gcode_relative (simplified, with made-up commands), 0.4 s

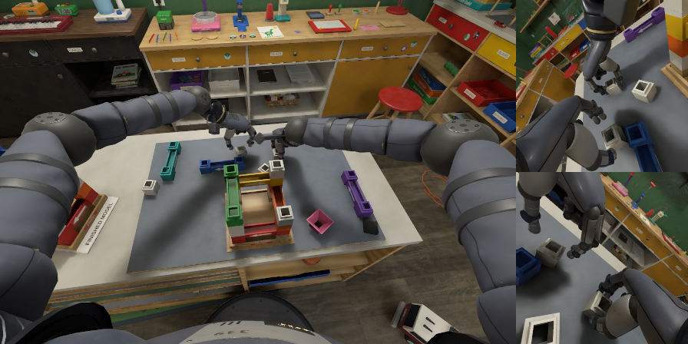R 647 -33 35, 0 0 -100, 97 24 0, 31, tips 15 22 124, 24 68 125, 6 67 126, -10 40 61, -21 40 55. L 648 102 71, 0 0 -100, -40 91 0, 51, tips 15 -13 124, 23 -80 125, 7 -80 125, -10 -40 66, -22 -39 59. Base. Head 4 53. Camera 124 5 610, 60 4 -80, 7 -100 0

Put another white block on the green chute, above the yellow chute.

T1 G91 G1 X-16.3 Y-9.8 Z59.4 A0.0 B-0.1 C3.0 S16.1
T1 M100 (ring) 0.2 0.9 -2.5
T1 M100 (little) -0.9 0.3 -2.0
